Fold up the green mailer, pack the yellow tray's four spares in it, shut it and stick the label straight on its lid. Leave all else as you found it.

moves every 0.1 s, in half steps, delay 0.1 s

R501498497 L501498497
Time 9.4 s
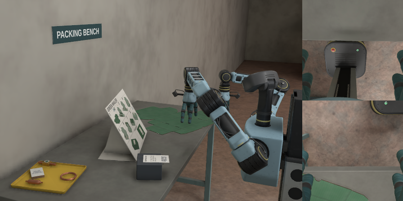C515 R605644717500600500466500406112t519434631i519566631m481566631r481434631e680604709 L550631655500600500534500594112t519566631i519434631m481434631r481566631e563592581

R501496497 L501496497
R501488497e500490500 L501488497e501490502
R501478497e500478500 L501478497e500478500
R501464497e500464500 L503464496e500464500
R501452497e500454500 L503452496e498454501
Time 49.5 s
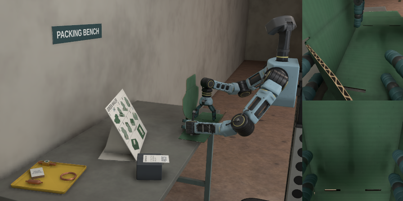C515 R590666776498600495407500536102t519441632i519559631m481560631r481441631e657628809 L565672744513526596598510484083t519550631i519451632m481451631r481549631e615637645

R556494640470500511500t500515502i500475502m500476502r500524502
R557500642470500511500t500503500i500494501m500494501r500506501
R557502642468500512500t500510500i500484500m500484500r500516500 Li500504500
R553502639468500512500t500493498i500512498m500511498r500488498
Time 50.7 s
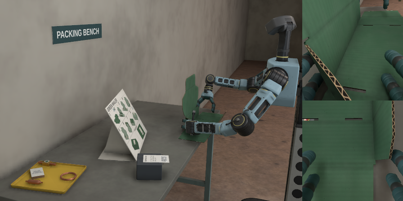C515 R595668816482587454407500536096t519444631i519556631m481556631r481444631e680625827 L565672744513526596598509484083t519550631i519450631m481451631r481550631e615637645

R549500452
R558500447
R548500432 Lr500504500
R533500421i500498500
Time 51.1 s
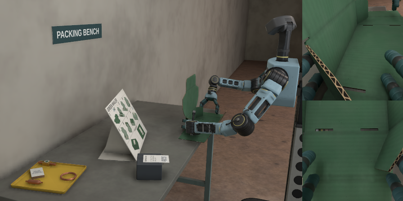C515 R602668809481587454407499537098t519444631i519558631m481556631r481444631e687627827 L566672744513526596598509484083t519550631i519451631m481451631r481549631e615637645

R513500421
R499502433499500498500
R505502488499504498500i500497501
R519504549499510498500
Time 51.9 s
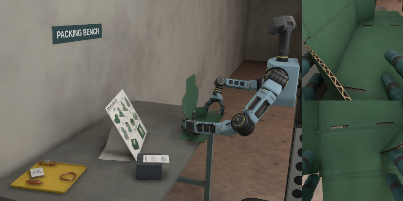C515 R611670810478587455410500544095t519444631i519556631m481556631r481444631e697626829 L565672744513526596598509484083t519550631i519450631m481451631r481549631e615637645

R581512521500514500500
R558506474500512500500e565462508
R523502440
R495500430
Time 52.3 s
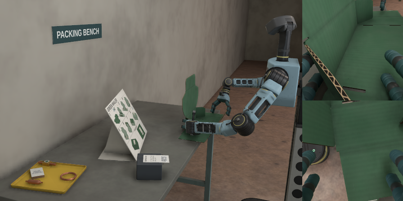C515 R622672813474587457414499552096t519444631i519556631m481556631r481444631e712620831 L565672744513526596598510484084t519550631i519450631m481451631r481549631e615637645

R473494453 Lr500505499
R463484486
R451476510500498500500 Li500505500
R440470516500494500500
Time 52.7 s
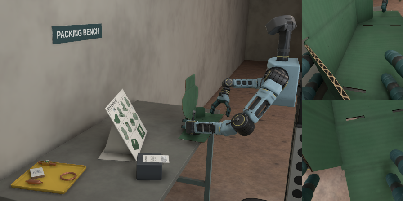C515 R619670807474587458415500552096t519444631i519556631m481556631r481444631e710621831 L565672744513526596598509484083t519550631i519450631m481451631r481550631e615636645

R427468503500486500500 Lr500505500
R419472484500478500500
R428494461500474500500
R442516445500476500500 Li500506501
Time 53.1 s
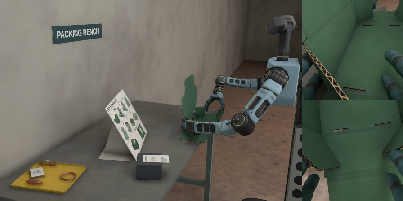C515 R608666807477587455411500546095t518443631i519554632m481556631r481444631e698625830 L565672744512526596598509485085t519550631i519448630m481451631r481550631e615636645

R454522429502482499500i500502499 Li500508501
R461518421i500501499 Li500509501
R465516421501496502500
R469518428
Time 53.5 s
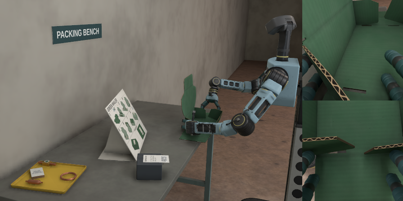C515 R600669797482587454407501536097t518443631i519556631m481556631r481444631e687628825 L565672744512526596598509485084t519550631i519449630m481451631r481549631e616636645

R477516449i500501500 Li500508502
Rt501500500 Li500508502
Li500508502
hold
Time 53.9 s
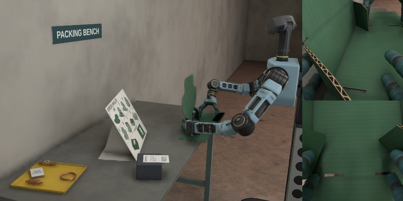C515 R596671789482587454407500536097t519444631i519557631m481556631r481444631e682631822 L565672744512526596598509485084t519550631i519450631m481451631r481550631e616636645

Li500509501
hold
R501502497t500494500i500506500m500506500r500494500
R494506485t500490501i500512500m500510500r500490500 Lr500505500
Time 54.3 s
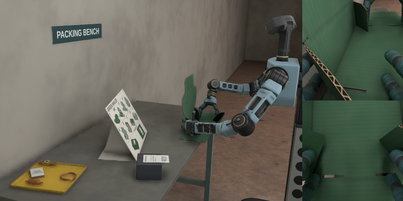C515 R596671789482587454407500537097t519444631i519557631m481557631r481443631e682631822 L565672744512526596598509485083t519550631i519450631m481451631r481550631e616637645

R487512471t500488500i500513499
R486514469t500491498i500510498
R489512474t500495498i500506498
R495510482t500501500
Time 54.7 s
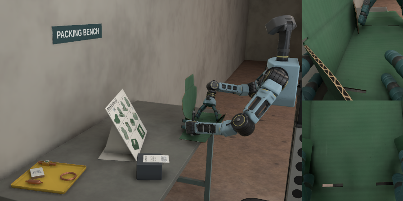C515 R595672785482587454407500536112t519431631i519569631m481566631r481435632e680632820 L565672744512526596598509485083t519550631i519450631m481451631r481550631e616636645

Rt500503501i500502500
Rt500504501i500500501r500496499
Ri500498500r500495498
Ri500497500
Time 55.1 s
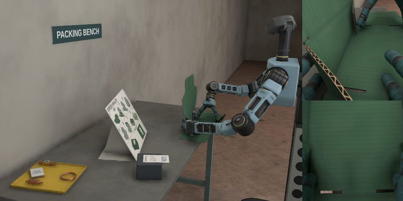C515 R594673783482587454407500536112t519434631i519571631m481566631r481437633e680633819 L565672744512526596598509485083t519550631i519451631m481451631r481550631e616636645

R502494504r500494497
R510462519i500498499r500493497
R519424535500500500500
R524400546504490503500
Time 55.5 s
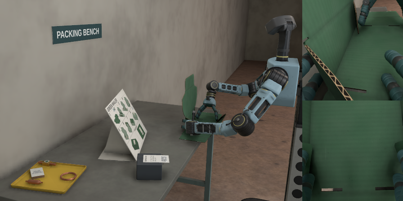C515 R595670785482587454407500536112t519434631i519566631m481566631r481434631e680632819 L565672744512526596598509485082t519550631i519451631m481451631r481550631e616636645

R526398545508476503500r500499500
R522420534516454505500r500502501
R515444519523434508500i500501500r500503501
R511464508526420511500 Li500507501
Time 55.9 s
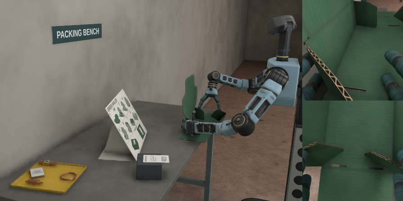C515 R598656791486589456403496522112t519434631i519566630m481566631r481432630e680627825 L565672744512526596598509485082t519550631i519451631m481451631r481550631e616636645

R509476500529414512500i500500501
R507482496531412511500
R508486494531412511500e460460510
R508488494529414512500e464460510
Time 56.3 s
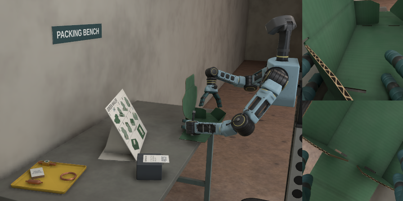C515 R600652791498595468404489475112t519434631i519566631m481566631r481434631e674622826 L565672744512526596598509485082t519550631i519451631m481451631r481550631e616636645

R508492494529414512500e472454515
R508494494530414514500e474458511 Li500506501
R508500494530412514500e480466509
R508510494529414512500e487478505
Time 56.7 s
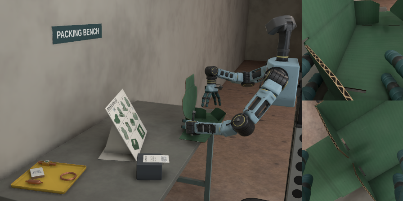C515 R601651790503599484427491432112t519434631i519566631m481566631r481434631e669615828 L565672744512526596598509485082t519550631i519451631m481451631r481550631e616637645

R508526494528420510500
R507556496520442508500 Lr500505499
R505576497
R504568500
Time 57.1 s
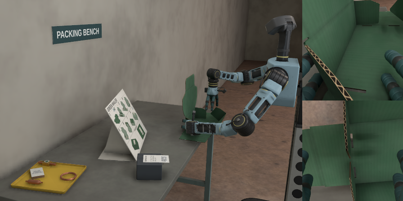C515 R602656790500600499460499408112t519434631i519566631m481566631r481434631e667613828 L565672744512526596598509485083t519550631i519451631m481451631r481549631e616637645

Li500506501
hold
hold
hold
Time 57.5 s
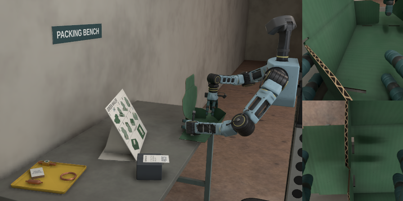C515 R602663790500600500463500407112t519434631i519566631m481566631r481434631e668615828 L565672744512526596598509485083t519550631i519451631m481451631r481550631e616637645

hold
hold
hold
R499502503
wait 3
Rt500504500i500500499m500501499r500501500 Lr500505500
Rt500509501i500496501m500497501r500507502 Li500505500
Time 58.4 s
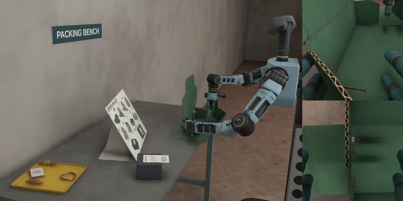C515 R602663790500600500463500407112t519435631i519566631m481566631r481434631e668616828 L565672744512526596598509485083t519550631i519451631m481451631r481550631e616637645

Rt500525505i500484505m500493502r500509503
Rt500528503i500484504m500492502r500509502
Rt500528501i500484504r500507501
Rt500528497i500484502m500494501r500505500 Lr500506500
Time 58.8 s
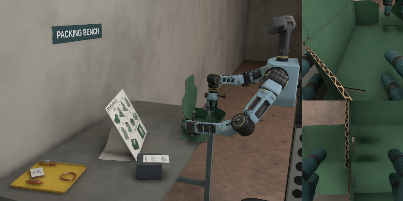C515 R602663790500600500463500407075t519461635i519553635m481560633r481443633e668616828 L565672744512526596598509485083t519550631i519451631m481451631r481549631e616637645

Rt500527494i500484501m500494500r500505500 Li500505501
Rt500524493i500484501m500494501r500505500
Rt500518494i500484500m500494500r500506500
Ri500484499m500494500r500506500
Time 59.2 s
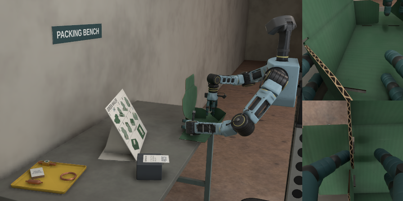C515 R602663790500600500463500407025t519494629i519535637m481554633r481449633e668616828 L565672744512526596598509485083t519550631i519450631m481451631r481549631e616637645

Ri500484498m500495500r500505500
Ri500484497m500495499r500505499
Ri500485496m500495499r500505499
Ri500487496m500495499r500505499 Lr500506499
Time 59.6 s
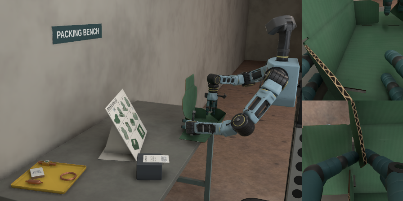C515 R602663790500600500463500407000t519500627i519517635m481547633r481455633e668616828 L565672744512526596598509485083t519550631i519450631m481451631r481549631e616637645

Rt500502499i500485495m500494499r500505499
Rt500503498i500485495m500494499r500505499
Rt499505497m500494499r500504499
Rt499507496i500486495
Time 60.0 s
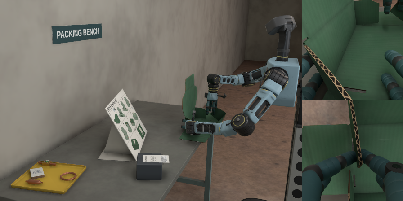C515 R602663790500600500463500407000t519499627i519513634m481540632r481461632e668616828 L565672744512526596598509485083t519550631i519450631m481451631r481550631e616637645

R496502502500498500500t499509494
R488504504500496500500t500511494
R480510506500494500500
R475516509 Li500506501
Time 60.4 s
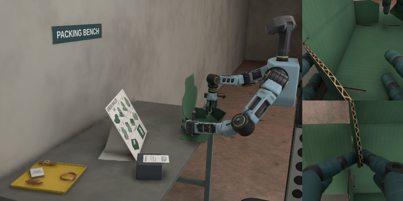C515 R601664790500600500464500407000t518500627i519514634m481538631r481463631e668616827 L565672744512526596598509485083t519550631i519450631m481451631r481549631e616637645

R474522507
R475526504
R475530500
R477534494t501501500
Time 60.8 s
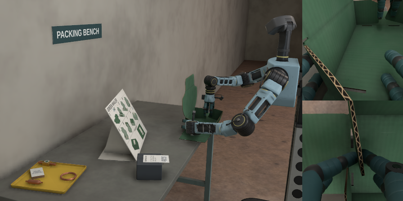C515 R597667791500600500466500406000t518501627i519514634m481538631r481463631e666616826 L565672744512526596598509485083t519550631i519450631m481451631r481549631e616637645

R480532492
R488522495t502502499
Rt502505497
Rt502508495
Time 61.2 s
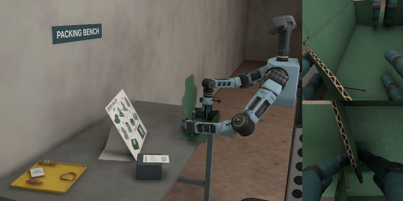C515 R594671790500600500466500406000t519498628i519513634m481538631r481463631e663618823 L565672744512526596598509485083t519550631i519450631m481451631r481550631e616637645

Rt501511494
hold
R500502500
hold
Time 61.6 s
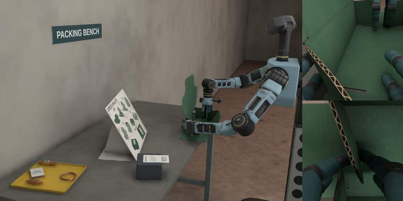C515 R594672790500600500466500406000t519499627i519514634m481538631r481463631e663618823 L565672744512526596598509485083t519550631i519450631m481451631r481550631e616637645

Rt499504499m500488500r500512500
Rt498505498
Rt498508497m500485498r500515498
Rt499510495m500485497r500515497
Rt500512493m500485496r500515496
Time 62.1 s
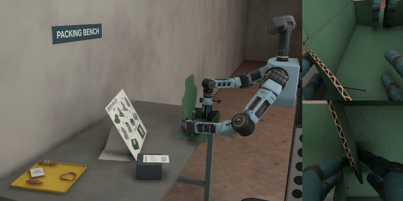C515 R594672790500600500466500406000t517499628i519513634m481526631r481474631e663618823 L565672744512526596598509485083t519550631i519450631m481451631r481549631e616637645

Rt501514491m500486496r500514496
Rt502514490m500486495r500514495 Lr500507499
Rt503515489m500487494r500513494
hold
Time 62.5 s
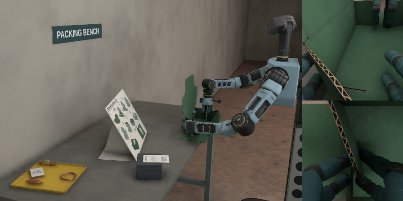C515 R595672790500600500466500406000t518501627i519514634m481509627r481490627e663618823 L565672744512526596598509485083t519550631i519450631m481451631r481549631e616637645

Rt500501500m500487493r500513493 Li500507501
Rt499500501
Rt498501500
Rt499505498i500487495m500488493r500513493
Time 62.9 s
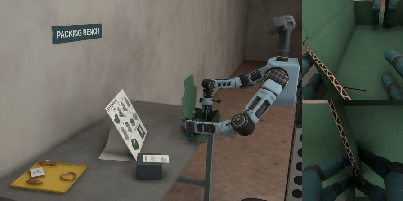C515 R594672790500600500466500406000t518499628i519513634m481507625r481492626e663618823 L565672744512526596598509485083t519550631i519450631m481451631r481550631e616637645

Rt500508497
Rt501510495
R500506500501500497500
R500516500498500492500
R498524501496500488500
R498528501495500487500t501503498
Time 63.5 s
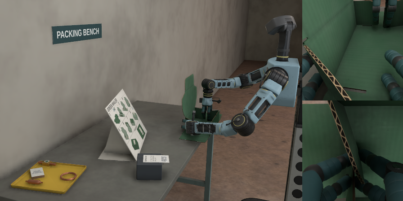C515 R594672790502600500466500406000t518500627i519514634m481507625r481492626e663618822 L565672744512526596598509485083t519550631i519450631m481451631r481550631e616637645

R498530501t501503497
R498528501499502494500t502505496
R499526503t502508496
Rt502510497
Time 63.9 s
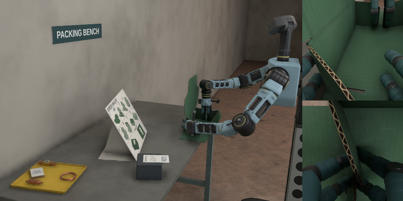C515 R594673790507600497466500406000t518499626i519513633m481507625r481493625e661618821 L566672744512526596598510485081t519550631i519453631m481451631r481548631e616637645

Rt502512497 Li500503501
Lr500509499
Li500503501
Li500503500r500510499
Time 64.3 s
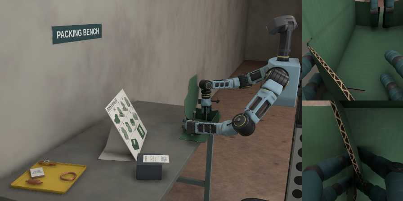C515 R594673790508600497466500406000t519500627i519514634m481507625r481493625e660618820 L566672744512526596598510485081t519550631i519452632m481451631r481548631e616637645

Li500503500
R498524501500500496500 L499502498i500502500
R498524501497500490500 L493478490497498504500r500511499
R497524499498500488500 L479460464497496504500
L464452424i500501500r500506499e496470441
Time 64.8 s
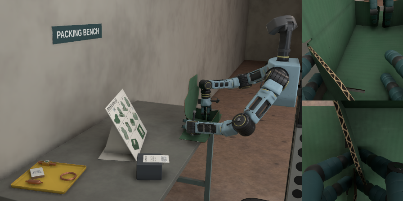C515 R594673790510599496466499406000t519501627i519515634m481507625r481493625e660618820 L566671743512527596598510485081t519550631i519452631m481451631r481552631e616636644

R499522498 L456458390500498504500i500499500r500496500e498466436
L454466370502502504500i500498499r500493500e500464436
L461474387503504505500i500497499
L475484427r500496501
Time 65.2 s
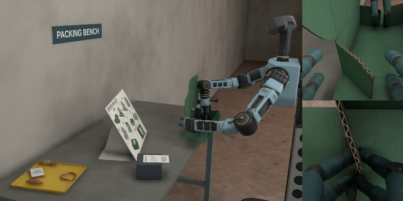C515 R594673790514599495466500406000t519501627i519515634m481507625r481493625e658618819 L560664729510527596598512487081t519550631i519452631m481451631r481554631e616632634

L487494466501502502500i500499500
L494498489
Lr500499500
hold
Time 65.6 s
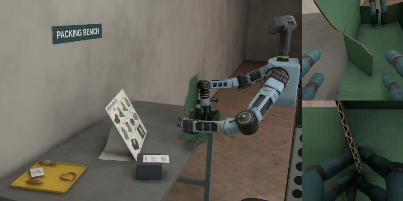C515 R594673790514599495466500406000t519501627i519515634m481507625r481493625e658618819 L557662720511527596598514485083t519549631i519450631m481451631r481550631e616629631

hold
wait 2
L496506502
hold
hold
